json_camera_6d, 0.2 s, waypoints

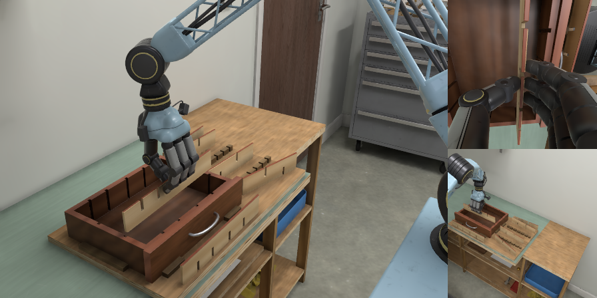R -123 66 1065, 12 90 42, 83 14 -54, 0, tips 0 -14 175, 30 10 178, 0 10 178, -30 10 178. Base. Camera 700, 1 -89 -45
{"arm": {"position": [-0.123, 0.066, 1.065], "rotation": [0.543, -0.413, 0.731, 0.832, 0.142, -0.537], "gripper": 0.000, "thumb": [0.000, -0.014, 0.175], "index": [0.030, 0.010, 0.178], "middle": [0.000, 0.010, 0.178], "ring": [-0.030, 0.010, 0.178]}, "base": [0.000, 0.000, 0.000]}

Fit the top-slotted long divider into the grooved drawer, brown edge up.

{"arm": {"position": [-0.122, 0.068, 1.065], "rotation": [0.543, -0.408, 0.733, 0.833, 0.157, -0.530], "gripper": 0.000, "thumb": [0.000, 0.004, 0.166], "index": [0.030, 0.000, 0.174], "middle": [0.000, 0.000, 0.174], "ring": [-0.030, 0.000, 0.174]}, "base": [0.000, 0.000, 0.000]}
